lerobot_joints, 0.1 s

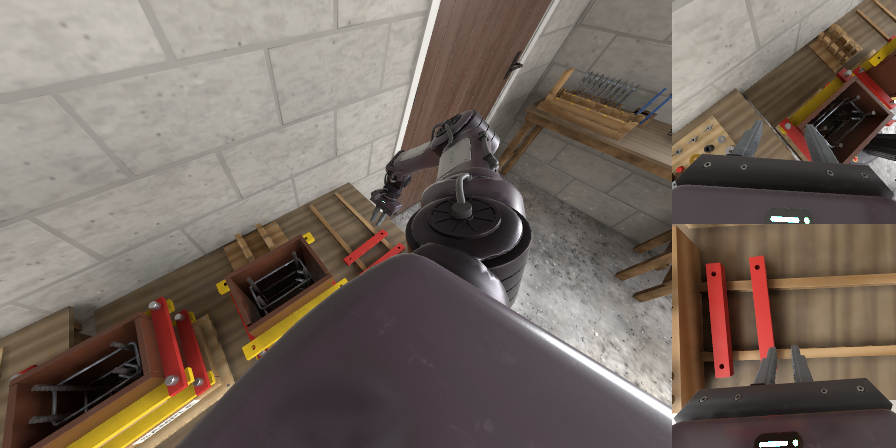R joints 66 75 -125 55 -31 43 9, 331 -593 85, 8 34 -94, 98 -21 1, 20. L joints 109 53 -112 62 -68 36 45, 626 367 416, 25 -43 -87, -87 -50 0, 60. Torso joints 839. Base. Camera 103 -58 809, 38 -46 -80, -77 -64 0
{"right_j1.pos": 66.2, "right_j2.pos": 74.5, "right_j3.pos": -124.7, "right_j4.pos": 55.4, "right_j5.pos": -30.7, "right_j6.pos": 42.9, "right_j7.pos": 9.5, "right_grip.pos": 18, "left_j1.pos": 109.3, "left_j2.pos": 53.5, "left_j3.pos": -112.2, "left_j4.pos": 61.8, "left_j5.pos": -68.5, "left_j6.pos": 35.7, "left_j7.pos": 45.1, "left_grip.pos": 55, "t1.pos": 838.7, "forward.pos": 0.0, "left.pos": 0.0, "turn_left.pos": 0.0}

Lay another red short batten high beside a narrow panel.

{"right_j1.pos": 60.7, "right_j2.pos": 74.4, "right_j3.pos": -124.1, "right_j4.pos": 53.5, "right_j5.pos": -25.8, "right_j6.pos": 44.8, "right_j7.pos": 9.5, "right_grip.pos": 42, "left_j1.pos": 109.2, "left_j2.pos": 53.2, "left_j3.pos": -112.3, "left_j4.pos": 61.4, "left_j5.pos": -68.4, "left_j6.pos": 35.9, "left_j7.pos": 45.1, "left_grip.pos": 55, "t1.pos": 838.8, "forward.pos": -0.1, "left.pos": -0.2, "turn_left.pos": 0.0}
